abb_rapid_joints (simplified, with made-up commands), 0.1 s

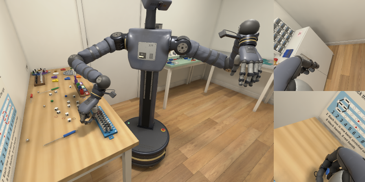R joints 66 40 -85 103 28 -86 95, 579 -194 60, 6 -3 -100, 88 -47 7, 0, tips 17 41 107, 19 51 108, 6 44 67, -10 42 60, -22 41 54. L joints -7 71 48 121 79 -99 16, 390 459 320, 0 0 -100, -100 0 0, 96, tips 15 12 123, 21 -106 124, 4 -106 125, -13 -107 122, -28 -104 102. Torso joints 656. Base. Camera 1032 163 530, -86 -21 -47, -25 97 3
T_ROB_R: MoveAbsJ [65.6,39.7,-85.0,102.9,28.3,-86.0,95.3], v10, fine, tool0;
T_ROB_R: g_MoveTo 0.0;
T_ROB_R: Set_thumb [17.4,40.8,106.9];
T_ROB_R: Set_index [19.3,50.8,108.2];
T_ROB_R: Set_middle [6.0,44.2,66.8];
T_ROB_R: Set_ring [-9.7,41.8,59.7];
T_ROB_R: Set_little [-21.8,40.7,54.3];
T_ROB_L: MoveAbsJ [-7.2,70.7,47.9,121.1,79.2,-98.7,16.3], v10, fine, tool0;
T_ROB_L: g_MoveTo 96.0;
T_ROB_L: Set_thumb [15.0,12.0,123.1];
T_ROB_L: Set_index [21.1,-105.7,124.2];
T_ROB_L: Set_middle [4.0,-106.2,125.3];
T_ROB_L: Set_ring [-12.5,-106.9,121.5];
T_ROB_L: Set_little [-28.1,-104.4,102.2];
Set_torso [655.6];
Set_base [0.0,0.0,0.0];

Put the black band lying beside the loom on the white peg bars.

T_ROB_R: MoveAbsJ [65.6,39.7,-85.0,103.1,28.3,-86.2,95.3], v10, fine, tool0;
T_ROB_R: g_MoveTo 0.4;
T_ROB_R: Set_thumb [18.3,44.8,104.9];
T_ROB_R: Set_index [20.2,46.7,105.3];
T_ROB_R: Set_middle [5.9,44.2,67.0];
T_ROB_R: Set_ring [-9.7,41.9,59.7];
T_ROB_R: Set_little [-21.6,40.7,54.4];
